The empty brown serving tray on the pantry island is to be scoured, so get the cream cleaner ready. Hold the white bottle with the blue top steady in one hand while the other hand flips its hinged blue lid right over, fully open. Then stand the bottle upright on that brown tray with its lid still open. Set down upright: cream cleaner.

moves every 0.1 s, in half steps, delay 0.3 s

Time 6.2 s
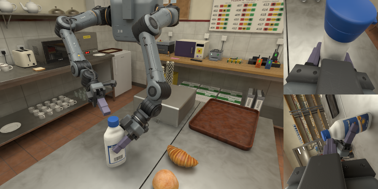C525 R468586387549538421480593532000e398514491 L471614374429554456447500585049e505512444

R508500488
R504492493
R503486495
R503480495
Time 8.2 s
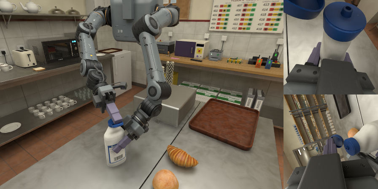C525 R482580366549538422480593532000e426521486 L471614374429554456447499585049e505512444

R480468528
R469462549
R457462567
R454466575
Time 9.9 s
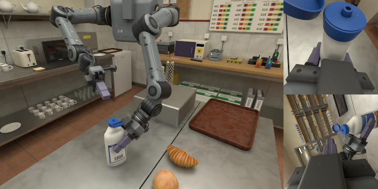C525 R469567388549538421480593532000e393500491 L472612374429555456447500585049e504511444

R470474547500500500540 L578442526499488502500e497458501
R477480540500500500540 L590462529499490502500
R484486525500498500535 L594472531499490502500
R492494512 L598482532500488500500
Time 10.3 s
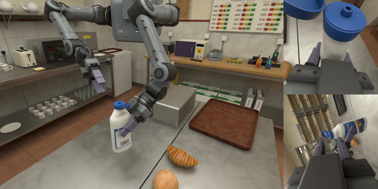C525 R462561397549538421480593532045e383493497 L480596377432555451442500581049e500495445

L599486535500488500500
L600490533499488502500e564504470
L602494534499488502500e595490463
L602494534500488500500e621474463
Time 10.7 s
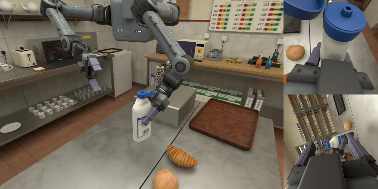C525 R458558404549538422480593532094e378489502 L500590385437555446435500576049e504492442

L599494535500490500500e637470471
L596496535499490502500e639480482
L598500536499488502500e636486495
L598502536500488500500e627490505
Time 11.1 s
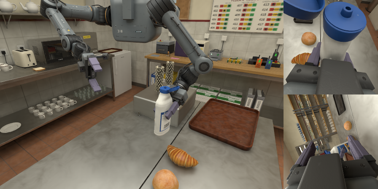C525 R458558404549538422480593532094e378489502 L523589393442555440428500570049e524490436

L599502537500488500500e633490518
L598504536500488500500e639488532
L599506535500490500500e636488544
L599506535500490500500e628494556
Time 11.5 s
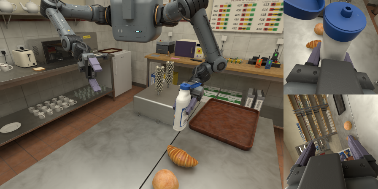C525 R458558404549538422480593532094e378489502 L544590401447555435422500563049e553487434

L598508536500488500500e618498564
L598512536500488500500e608506569
L596516535500488500500e599510575
L596520535500488500500e590514581
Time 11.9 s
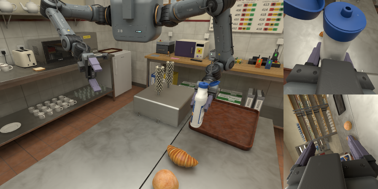C525 R458558403549538422480593532094e378489502 L566592410453555431417500556049e583484444

L594524534500488500500e575520576
L587530532500488500500e562532570
L573532527500490500500e551532566
L551528521500492500500
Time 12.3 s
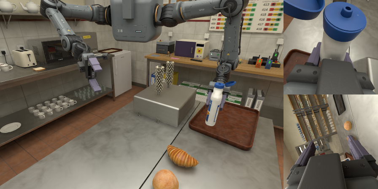C525 R458558404549538422480593532094e378489502 L588596418459555427413500549049e605486461

L531516510
L515504502
hold
hold
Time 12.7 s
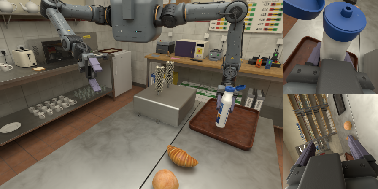C525 R458558404549538422480593532094e378490502 L603603425465555424409499542049e616493474

hold
L501496498
hold
L501496498
hold
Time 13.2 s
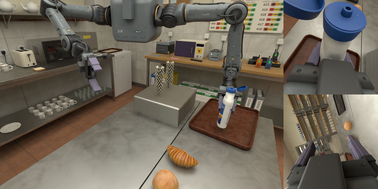C525 R458558403549538422480593532094e378489502 L605604425465555424409500542049e617494475

L501496498
L501496498
hold
L501498498
L501512498
L502526501
L501530503
L502524501
L503516499
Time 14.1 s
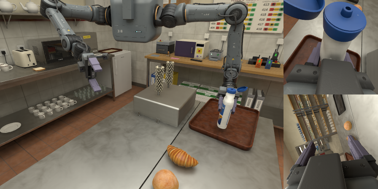C525 R458558403549538422480593532094e378489502 L605606424465555424409500542049e617495476

L501508498
L500504500
hold
hold
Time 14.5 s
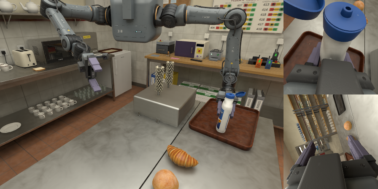C525 R458558404549538422480593532094e378489502 L605612425465554424409500542049e620501480

L500498500500500500500
hold
hold
hold
hold
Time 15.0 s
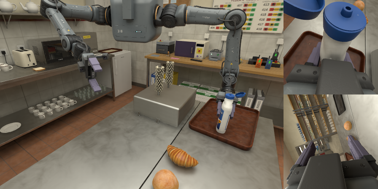C525 R458558403549538422480593532094e378489502 L605612425465554424409500542049e620502481

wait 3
L500498500500500500515
L500500500
hold
hold
L500500500500500500534
L505494508
L510484521
L517472540
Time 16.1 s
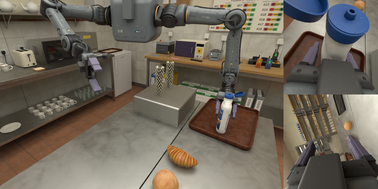C525 R458558403549538422480593532094e378489502 L605612425465554423409500542064e620501481

L525458554
L528446560
L527440558e490466486
L522440547e494464494
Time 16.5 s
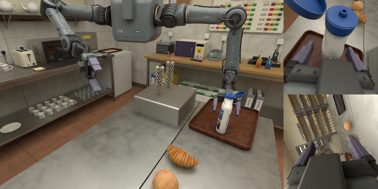C525 R458558403549538422480593532094e378489502 L607608429465554423409500541094e619499479

L516442534e500460507
L512446526e504452517
L509450520e504456519
L507456514e503460518
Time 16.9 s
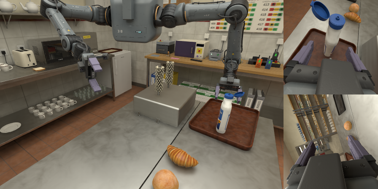C525 R458558403549538422480593532094e378489502 L613596442466555424409500541094e617491476

L504472509e499472509
Le498488503
hold
hold
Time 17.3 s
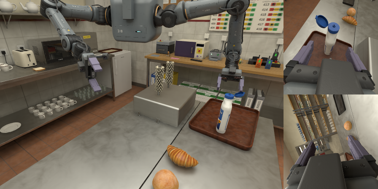C525 R458558403549538422480593532094e378489502 L615585446465554423409500541094e617481479

hold
hold
hold
hold
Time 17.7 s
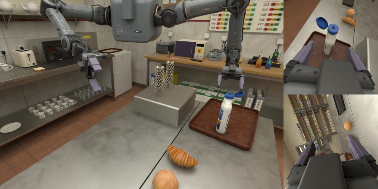C525 R458558403549538422480593532094e378489502 L615583447465554423409500541094e617480480

hold
hold
hold
hold
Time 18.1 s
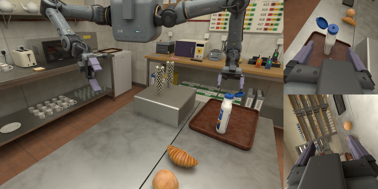C525 R458558403549538422480593532094e378489502 L615583447465554423409500541094e617480480

hold
hold
hold
hold
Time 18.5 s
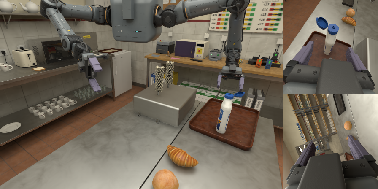C525 R458558403549538422480593532094e378489502 L615583447465554423409500541094e617480480

done
